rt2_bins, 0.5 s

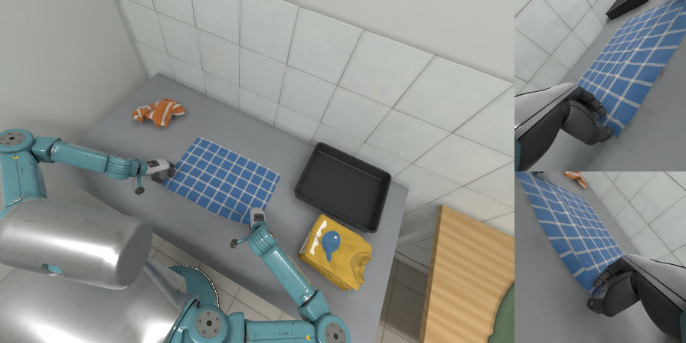R 458 -207 804, 0 0 -100, 91 42 0, 24, tips 15 27 124, 21 66 125, 4 67 125. L 459 202 807, 0 0 -100, -95 31 0, 25, tips 15 -27 124, 21 -66 125, 4 -67 125. Base. Camera 210 -271 1692, 45 15 -88, 45 -89 7

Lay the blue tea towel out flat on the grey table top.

0 131 128 143 128 128 128 189 128 128 128 128 128 128 128 128 128 132 128 150 128 128 128 189 128 128 128 128 128 128 128 128 128 128 128 128
